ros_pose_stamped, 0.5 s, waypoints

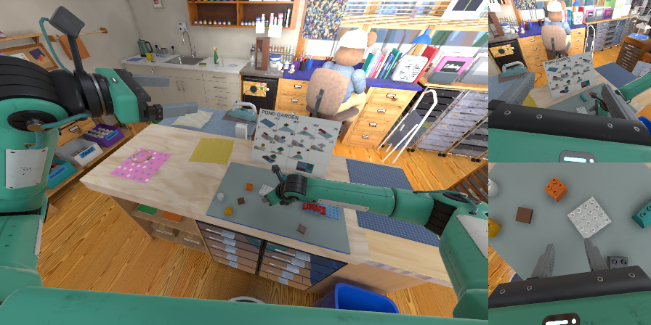R 559 -82 69, 37 31 -87, 64 -77 0, 47. L 485 170 552, 72 -65 -26, -69 -70 -17, 110. Base. Camera 137 5 696, 71 4 -70, 6 -100 0
right_pose: {position: {x: 0.5592, y: -0.0820, z: 0.0692}, orientation: {x: -0.910, y: -0.330, z: -0.236, w: 0.086}}
right_gripper: {position: 0.0474}
left_pose: {position: {x: 0.4847, y: 0.1703, z: 0.5515}, orientation: {x: 0.713, y: -0.346, z: 0.586, w: 0.168}}
left_gripper: {position: 0.1100}
base: {forward: 0.0000, left: 0.0000, turn_left: 0.000}

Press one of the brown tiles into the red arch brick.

right_pose: {position: {x: 0.5687, y: 0.0432, z: 0.0547}, orientation: {x: -0.954, y: -0.154, z: -0.253, w: 0.038}}
left_pose: {position: {x: 0.4846, y: 0.1719, z: 0.5514}, orientation: {x: 0.713, y: -0.347, z: 0.586, w: 0.168}}
